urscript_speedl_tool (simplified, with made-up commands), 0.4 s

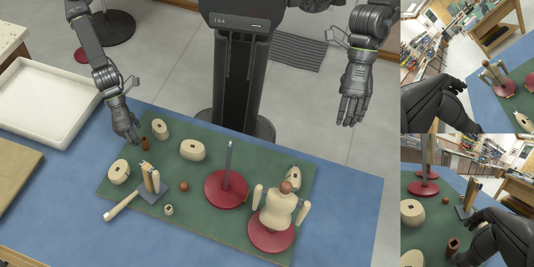R -200 1049 754, 37 93 3, 8 0 -100, 53, tips 13 6 105, 20 72 106, 5 71 105, -8 34 56, -18 33 51. L 336 751 622, 0 100 0, 20 0 98, 81, tips 13 10 103, 18 -89 104, 3 -90 105, -11 -90 102, -24 -88 86. Base. Camera 1149, 0 81 58, 100 0 0

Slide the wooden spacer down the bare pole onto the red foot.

right: speedl(in_tool([-0.002, -0.002, 0.085, 0.00, 0.00, 0.00]), a=5)
right: rq_move(132)
right: set_thumb([0.000, 0.005, 0.000])
right: set_index([0.000, -0.009, 0.000])
right: set_middle([0.000, -0.012, 0.000])
right: set_ring([0.000, 0.000, 0.000])
right: set_little([0.000, 0.000, 0.000])
left: speedl(in_tool([0.000, 0.000, 0.000, 0.00, 0.00, 0.00]), a=5)
left: rq_move(0)
left: set_thumb([0.000, 0.000, 0.000])
left: set_index([0.000, 0.000, 0.000])
left: set_middle([0.000, 0.000, 0.000])
left: set_ring([0.000, 0.000, 0.000])
left: set_little([0.000, 0.000, 0.000])
set_base([0.000, 0.000, 0.000])
